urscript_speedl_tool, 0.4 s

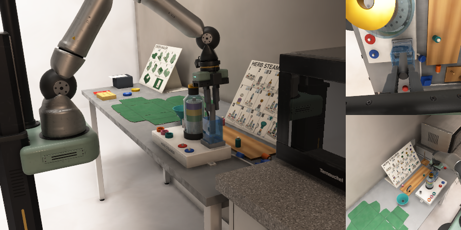R 118 314 1161, 4 99 -9, 91 0 42, 17. Base. Camera 491, -1 28 96, 100 4 0

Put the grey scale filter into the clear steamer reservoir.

speedl(in_tool([0.005, 0.001, 0.038, 0.00, 0.00, 0.00]), a=5)
rq_move(235)
set_base([0.000, 0.000, 0.000])
